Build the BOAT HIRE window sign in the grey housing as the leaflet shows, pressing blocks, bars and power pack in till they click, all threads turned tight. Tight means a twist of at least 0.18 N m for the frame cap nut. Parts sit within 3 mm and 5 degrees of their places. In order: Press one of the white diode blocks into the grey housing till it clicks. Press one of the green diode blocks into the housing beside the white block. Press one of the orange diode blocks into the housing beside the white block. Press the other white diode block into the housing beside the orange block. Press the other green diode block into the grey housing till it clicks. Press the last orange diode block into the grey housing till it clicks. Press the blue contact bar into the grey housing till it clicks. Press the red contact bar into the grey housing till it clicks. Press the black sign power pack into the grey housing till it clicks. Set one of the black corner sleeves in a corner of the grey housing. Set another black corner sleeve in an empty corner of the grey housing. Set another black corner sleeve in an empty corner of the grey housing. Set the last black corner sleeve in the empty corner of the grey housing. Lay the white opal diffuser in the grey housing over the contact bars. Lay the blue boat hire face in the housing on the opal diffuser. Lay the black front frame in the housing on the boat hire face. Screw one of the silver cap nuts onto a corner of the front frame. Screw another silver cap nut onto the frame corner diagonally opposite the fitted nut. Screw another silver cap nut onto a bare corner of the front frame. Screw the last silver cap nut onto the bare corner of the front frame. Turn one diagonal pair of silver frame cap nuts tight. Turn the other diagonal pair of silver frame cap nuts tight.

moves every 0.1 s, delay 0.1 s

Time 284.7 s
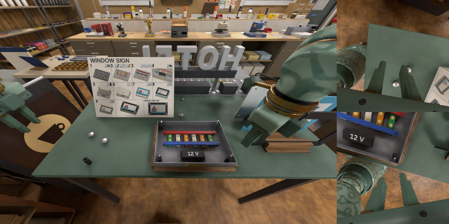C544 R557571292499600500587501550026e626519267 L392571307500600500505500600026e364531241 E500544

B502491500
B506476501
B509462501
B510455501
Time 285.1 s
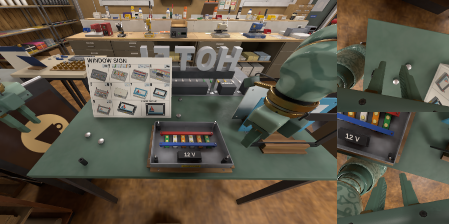C544 R558571292500600500587500550026e625519267 L392572307501600500505500600026e363531241 E500544

B510456501
B508466501
B505481501
hold
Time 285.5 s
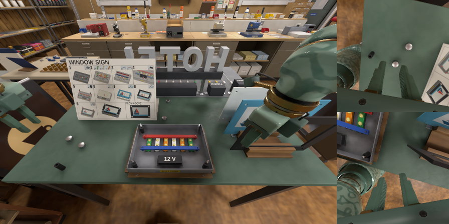C544 R557571292499600500587501550026e624519267 L392571307500600500505500600026e362531241 E500544

R497498499
hold
hold
hold
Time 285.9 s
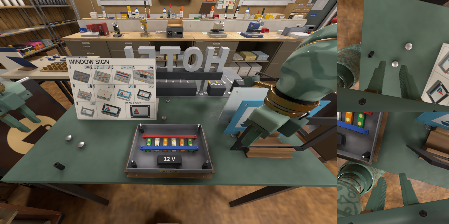C544 R558571292499600500587501550026e626519267 L392571307500600500505500600026e364531241 E500544

hold
hold
hold
hold
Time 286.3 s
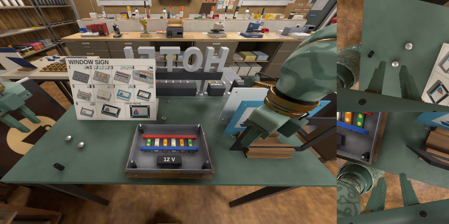C544 R558571292499600500587501550026e626519267 L392571307500600500505500600026e364531241 E500544

R515499498500506500500 L504509491500510500510
R530499497500513500500 L508520481500522500500
R540499495500517500500 L512528473500532500500
R542499495500518499500 L514532470500537500500
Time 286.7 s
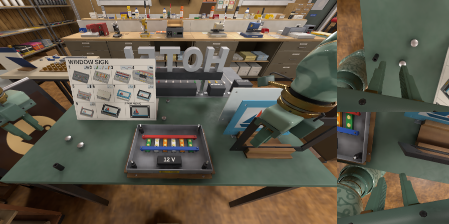C544 R566571292499600500592501539026e630521261 L394577302500600500527500596026e363535238 E500544

R537499496500516499500 L512532473500536500500
R528500497500513499500 L509530479500531500500
R516500498500507499500 L506528485500519500500
L504524490499507500500
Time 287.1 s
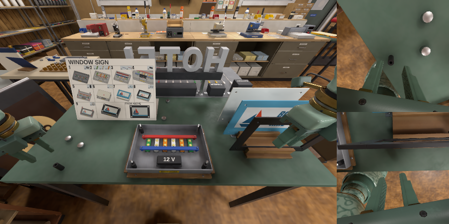C544 R580571290499600500598501518026e636529247 L399591292500600501569500572036e362544229 E500544

L502514496
R500500500
hold
R500500499500501500500 L500499499
